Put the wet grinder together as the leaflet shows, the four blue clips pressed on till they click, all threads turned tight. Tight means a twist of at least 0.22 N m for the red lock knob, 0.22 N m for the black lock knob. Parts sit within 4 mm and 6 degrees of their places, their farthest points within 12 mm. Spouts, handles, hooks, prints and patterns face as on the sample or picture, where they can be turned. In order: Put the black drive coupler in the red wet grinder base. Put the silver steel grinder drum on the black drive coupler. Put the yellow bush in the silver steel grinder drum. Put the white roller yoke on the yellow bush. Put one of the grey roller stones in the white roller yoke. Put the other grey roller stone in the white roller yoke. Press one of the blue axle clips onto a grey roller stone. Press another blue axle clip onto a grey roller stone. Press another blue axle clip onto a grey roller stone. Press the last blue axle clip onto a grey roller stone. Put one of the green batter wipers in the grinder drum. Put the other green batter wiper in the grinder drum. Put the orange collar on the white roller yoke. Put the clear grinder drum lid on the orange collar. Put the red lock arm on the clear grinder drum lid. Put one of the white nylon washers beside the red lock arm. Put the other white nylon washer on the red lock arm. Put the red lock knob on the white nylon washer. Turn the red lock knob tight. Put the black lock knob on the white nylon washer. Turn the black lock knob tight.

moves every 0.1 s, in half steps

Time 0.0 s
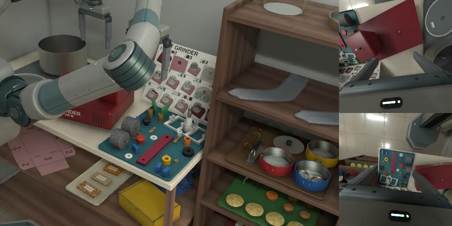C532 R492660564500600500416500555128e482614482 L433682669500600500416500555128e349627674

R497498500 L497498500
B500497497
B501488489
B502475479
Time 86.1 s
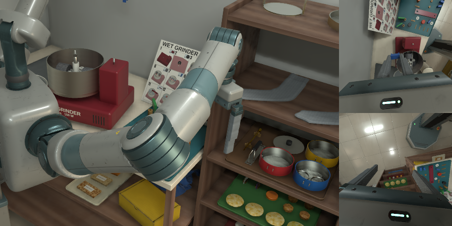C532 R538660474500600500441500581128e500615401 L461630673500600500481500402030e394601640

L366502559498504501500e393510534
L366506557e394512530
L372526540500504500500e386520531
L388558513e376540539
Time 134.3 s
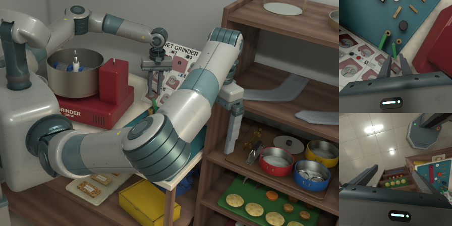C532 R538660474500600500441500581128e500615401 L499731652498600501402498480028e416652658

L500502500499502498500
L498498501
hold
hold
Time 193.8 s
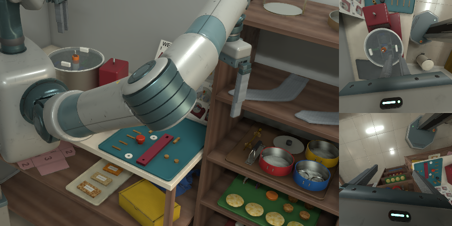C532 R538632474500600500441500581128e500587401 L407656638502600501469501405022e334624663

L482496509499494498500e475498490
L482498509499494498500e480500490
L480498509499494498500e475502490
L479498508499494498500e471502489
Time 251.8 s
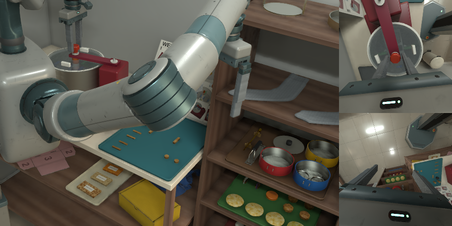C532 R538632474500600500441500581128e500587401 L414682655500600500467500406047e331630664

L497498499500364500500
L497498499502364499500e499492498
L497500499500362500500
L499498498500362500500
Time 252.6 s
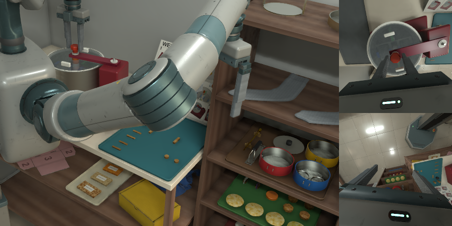C532 R538632474500600500441500581128e500587401 L414682655500600500591500458047e330629663

L497498499500362500500
L499498496500362500500
L499498498500362500500
L499498498500364500500e502492499
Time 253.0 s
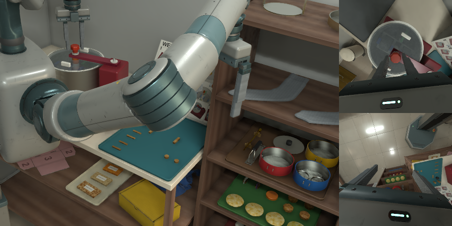C532 R538632474500600500441500581128e500587401 L414682655501600500590500543047e330629663

L497498499500364500500
L497498499500386500500
L497498499500428500500
hold
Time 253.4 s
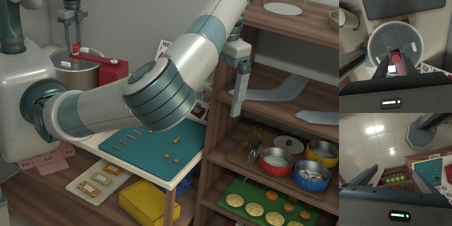C532 R538632474500600500441500581128e500587401 L414682655501600500553500585047e330628663

hold
L499500498500498500472
hold
hold
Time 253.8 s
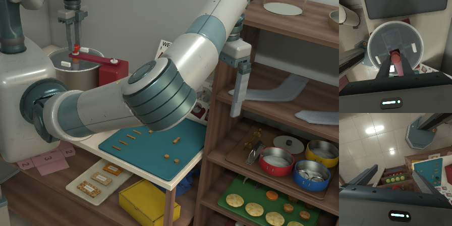C532 R538632474500600500441500581128e500587401 L414682655500600500549500587033e330628663

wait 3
L497508497500516500500
L497516497500536500500
L497518499500572500500
L497518499500604500500e500504500
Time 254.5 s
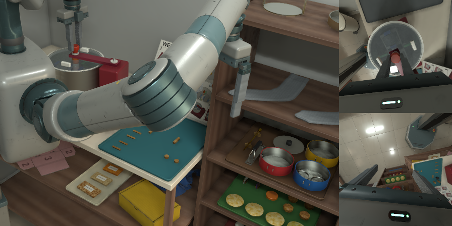C532 R538632474500600500441500581128e500587401 L414682655501600501563499578033e330628663

L497518499498628501500e500502500
L497518499498638501500
L497518499500642500500
L497518499500642500500
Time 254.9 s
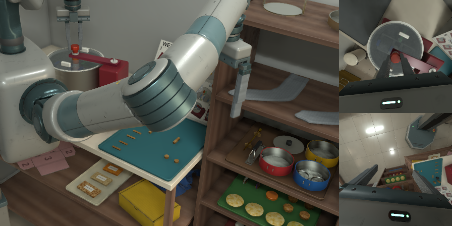C532 R538632474500600500441500581128e500587401 L414682655500600500599500515033e330628663

L497518499500642500500
L497518499500642500500e498508501
L497518499497642499500e496508499
L497518499497642499500e496508499
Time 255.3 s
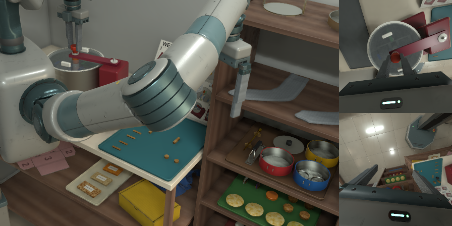C532 R538632474500600500441500581128e500587401 L414682655500600501579501439033e331629663

L499518498497642499500e498510501
L499518498497642499500e498510501
L499518498497642499500e498510501
L499518498497642499500e494510500
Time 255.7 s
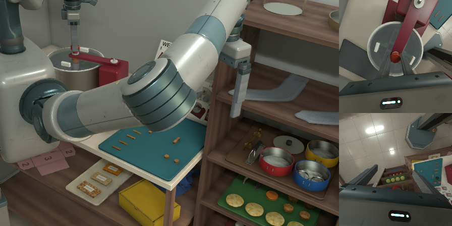C532 R538632474500600500441500581128e500587401 L414682655500600501511501401033e331629663

L499518498497642499500
L499518496497642499500
L499518496497642499500
L499518496498642501500
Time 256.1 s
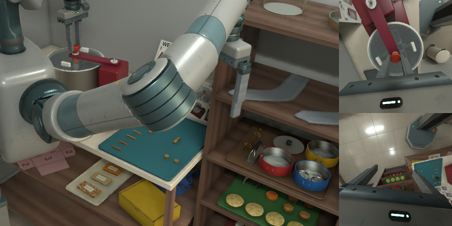C532 R538632474500600500441500581128e500587401 L414683655500600501436501423033e331630663

L499518496498642501500e498506501
L499518496498642501500e500504500
L499518496498642501500e500504500
L499518496498642501500e498508501
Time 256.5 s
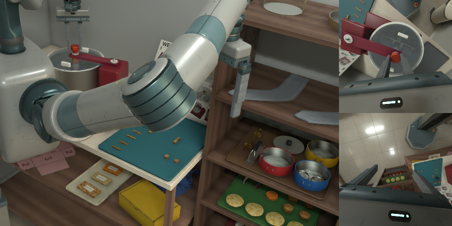C532 R538632474500600500441500581128e500587401 L414683655500600501400500492033e331630664

L499518496498642501500e498508501
L497518497498642501500e498510501
L497518497498642501500e498510501
L497518497498638501500e498510501
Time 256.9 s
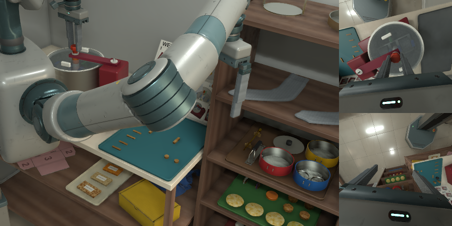C532 R538632474500600500441500581128e500587401 L414683655500600501425500566033e331631664

L497510497498614501500e500502500
L497500497498584501500e504500501
L497500497498548501500
hold
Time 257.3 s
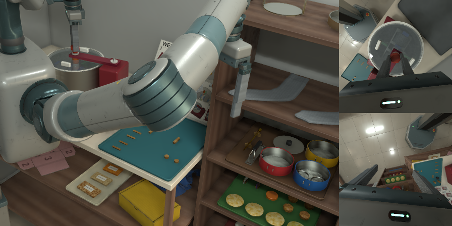C532 R538632474500600500441500581128e500587401 L414683655500600500470500595033e331631664

L497498497
hold
hold
hold
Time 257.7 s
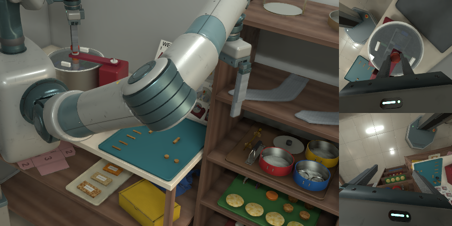C532 R538632474500600500441500581128e500587401 L414683655500600500473500596033e331631664

L499498496500500500514
hold
hold
hold
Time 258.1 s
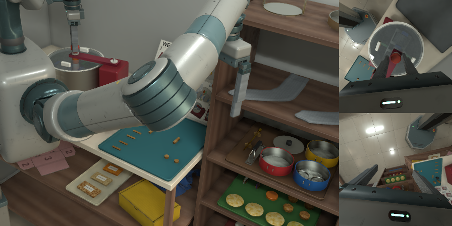C532 R538632474500600500441500581128e500587401 L414682655500600500473500596047e330631664

L500498500500478500500
L498500501500436500500
L497498499500396500500
L497500499500372500500
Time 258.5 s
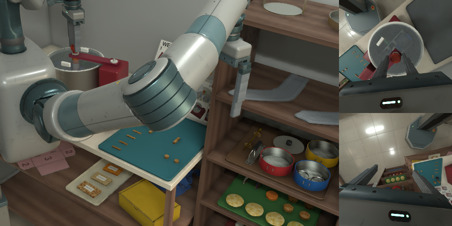C532 R538632474500600500441500581128e500587401 L414682655500600500440500580047e331631664

L499498498500366500500e500492500
L499500498498364501500
L499498498500364500500
L497498499500362500500
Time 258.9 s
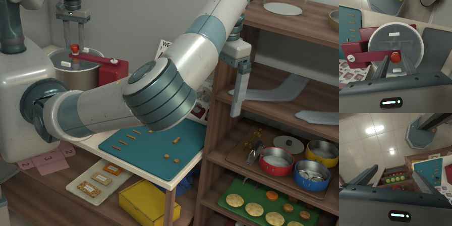C532 R538632474500600500441500581128e500587401 L414683655500600500401500514047e331631664

L497498499500362500500e497494499
L497498499499362498500
L499498498499362498500
L497498499500364500500
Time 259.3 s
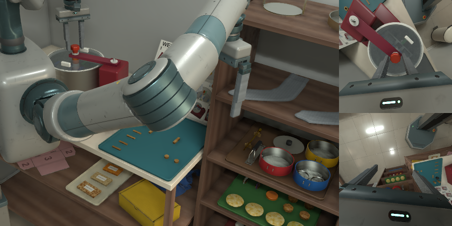C532 R538632474500600500441500581128e500587401 L414682655500600500420500440047e330630663

L497500499500364500500
L497500499500364500500e502494499
L499500498500362500500
L499498498500362500500
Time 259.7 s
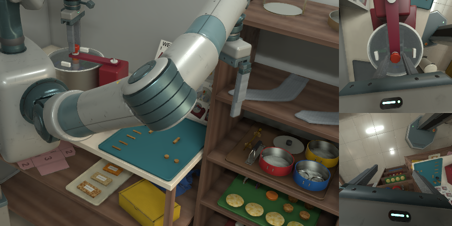C532 R538632474500600500441500581128e500587401 L414683655500600500486500401047e330630663

L499498498500362500500
L499498498500364500500e497492499
L497498499500364500500
L497498499500364500500
